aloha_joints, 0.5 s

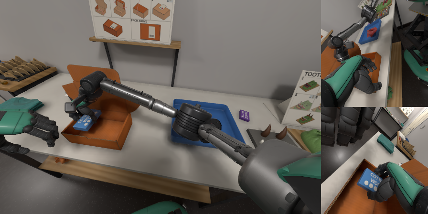R joints 73 -1 -62 70 59 -68 -6, 533 180 93, 0 0 -100, 41 91 0, 52, tips 14 14 124, 21 80 125, 4 81 125, -13 81 122, -28 78 109. L joints 25 61 2 122 102 -94 -40, 385 247 174, 0 0 -100, -17 99 0, 42, tips 15 -19 124, 21 -75 125, 4 -75 125, -13 -76 121, -27 -77 110. Torso joints 217. Base. Head -17 35. Camera 152 -26 472, 69 -24 -68, -29 -96 5
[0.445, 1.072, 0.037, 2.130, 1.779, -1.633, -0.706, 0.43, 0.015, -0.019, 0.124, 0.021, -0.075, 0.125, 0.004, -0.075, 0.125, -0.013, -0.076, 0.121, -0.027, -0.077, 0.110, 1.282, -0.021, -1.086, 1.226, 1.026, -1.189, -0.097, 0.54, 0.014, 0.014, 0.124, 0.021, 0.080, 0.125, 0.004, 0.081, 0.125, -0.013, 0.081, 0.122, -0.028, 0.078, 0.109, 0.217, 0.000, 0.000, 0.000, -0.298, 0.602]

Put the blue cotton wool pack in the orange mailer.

[0.444, 1.072, 0.037, 2.130, 1.779, -1.633, -0.707, 0.44, 0.015, -0.019, 0.124, 0.021, -0.075, 0.125, 0.004, -0.075, 0.125, -0.013, -0.076, 0.121, -0.027, -0.078, 0.110, 1.197, -0.016, -1.158, 1.153, 1.012, -1.043, -0.153, 0.39, 0.016, 0.032, 0.121, 0.021, 0.071, 0.124, 0.004, 0.076, 0.124, -0.013, 0.078, 0.121, -0.028, 0.078, 0.109, 0.218, 0.000, 0.000, 0.000, -0.297, 0.603]
